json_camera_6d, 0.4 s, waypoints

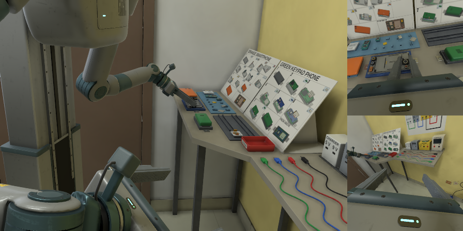R 22 146 515, 58 11 80, 61 60 -52, 128. L 96 -62 1526, 79 54 29, 12 33 -94, 25. Base. Camera 470, 4 -94 -33
{"right": {"position": [0.022, 0.146, 0.515], "rotation": [0.537, -0.796, -0.281, 0.609, 0.596, -0.524], "gripper": 0.128}, "left": {"position": [0.096, -0.062, 1.526], "rotation": [0.603, -0.772, -0.199, 0.116, 0.332, -0.936], "gripper": 0.025}, "base": [0.000, 0.000, 0.000]}

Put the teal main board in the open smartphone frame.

{"right": {"position": [0.022, 0.146, 0.515], "rotation": [0.537, -0.796, -0.281, 0.609, 0.596, -0.524], "gripper": 0.128}, "left": {"position": [0.097, -0.077, 1.522], "rotation": [0.610, -0.766, -0.202, 0.108, 0.333, -0.937], "gripper": 0.028}, "base": [0.000, 0.000, 0.000]}
